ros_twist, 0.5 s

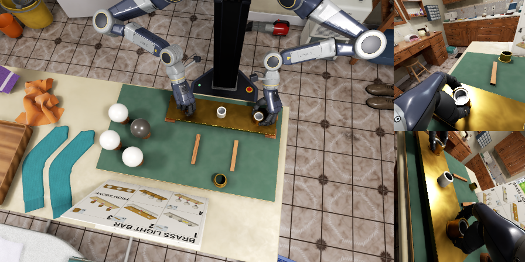R 407 -147 917, 17 -16 -97, 77 63 3, 34, tips 10 23 124, 24 73 125, 6 71 124, -10 43 56, -22 42 51. L 424 162 919, 31 -35 -88, -77 -64 -2, 37, tips 18 -18 124, 24 -70 125, 7 -70 124, -10 -43 56, -22 -42 51. Base. Camera 840 16 1895, -32 -10 -94, -13 99 -6

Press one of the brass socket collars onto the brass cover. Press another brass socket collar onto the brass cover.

right_twist: {linear: {x: 0.002, y: -0.001, z: 0.017}, angular: {x: 0.00, y: 0.00, z: 0.00}}
right_gripper: {position: 0.019}
right_thumb: {thumb_x: -0.001, thumb_y: 0.002, thumb_z: -0.003}
right_index: {index_x: 0.001, index_y: 0.002, index_z: 0.000}
right_middle: {middle_x: 0.000, middle_y: -0.001, middle_z: -0.001}
right_ring: {ring_x: 0.000, ring_y: 0.000, ring_z: 0.000}
right_little: {little_x: 0.000, little_y: 0.000, little_z: 0.000}
left_twist: {linear: {x: 0.002, y: 0.000, z: 0.018}, angular: {x: 0.00, y: 0.00, z: 0.00}}
left_gripper: {position: 0.022}
left_thumb: {thumb_x: 0.004, thumb_y: -0.032, thumb_z: -0.024}
left_index: {index_x: -0.001, index_y: 0.018, index_z: -0.008}
left_middle: {middle_x: -0.001, middle_y: 0.016, middle_z: -0.010}
left_ring: {ring_x: 0.000, ring_y: 0.000, ring_z: 0.000}
left_little: {little_x: 0.000, little_y: 0.000, little_z: 0.000}
cmd_vel: {linear: {x: 0.000, y: 0.000}, angular: {z: 0.000}}
